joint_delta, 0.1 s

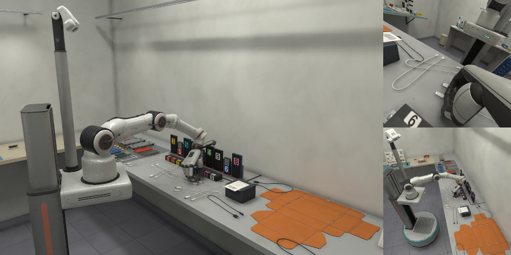R joints -30 80 39 -150 -122 50, 628 228 781, 14 -23 -96, -86 -50 -1, 0, tips 24 57 154, 27 73 157, 9 62 97, -14 58 87, -31 57 78. Torso joints 577. Base. Camera -6 -1375 1538, 34 91 -24, 94 -35 -1

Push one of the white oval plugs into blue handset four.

Rt500499499i499502499m500500503r500500502l501499502
